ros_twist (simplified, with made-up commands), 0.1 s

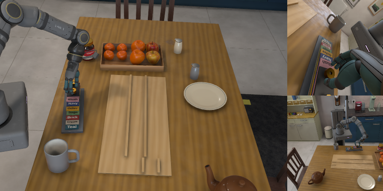R 359 220 79, 0 0 -100, -58 -81 0, 36, tips 13 15 104, 20 63 106, 5 64 106. Base. Camera 292 -963 1027, 23 73 -64, 96 -26 5

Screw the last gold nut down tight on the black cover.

twist: {linear: {x: -0.003, y: 0.002, z: 0.003}, angular: {x: -0.03, y: 0.01, z: 2.04}}
gripper: {position: 0.037}
thumb: {thumb_x: 0.000, thumb_y: 0.000, thumb_z: 0.000}
index: {index_x: 0.000, index_y: 0.000, index_z: 0.000}
middle: {middle_x: 0.000, middle_y: 0.000, middle_z: 0.000}
cmd_vel: {linear: {x: 0.000, y: 0.000}, angular: {z: 0.00}}
